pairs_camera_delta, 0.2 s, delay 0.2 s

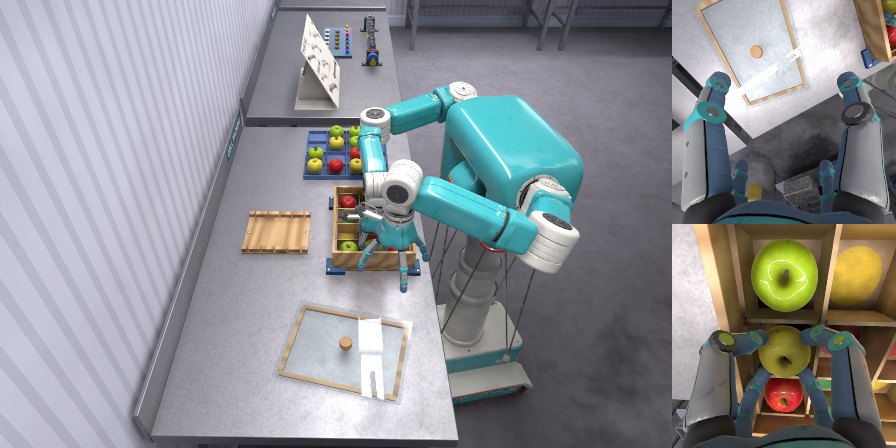R 108 62 1437, -1 77 63, 71 -44 55, 47, tips 0 -30 122, 30 0 122, 0 31 123, -30 0 122. L 124 83 1061, 0 74 67, -20 -66 73, 126, tips 0 73 123, 73 0 123, 0 -73 123, -73 0 123. Base. Camera 1067, 0 -74 -67

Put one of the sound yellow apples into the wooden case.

R: position x=+0 y=+2 z=+2 rotation rx=+0.0 ry=+0.0 rz=+0.1 grip=-15 thumb thumb_x=+0 thumb_y=+14 thumb_z=-5 index index_x=-21 index_y=+1 index_z=-8 middle middle_x=+1 middle_y=-22 middle_z=-9 ring ring_x=+18 ring_y=+1 ring_z=-6 | L: position x=+0 y=+0 z=+0 | base forward=+0 left=+0 turn_left=+0.0
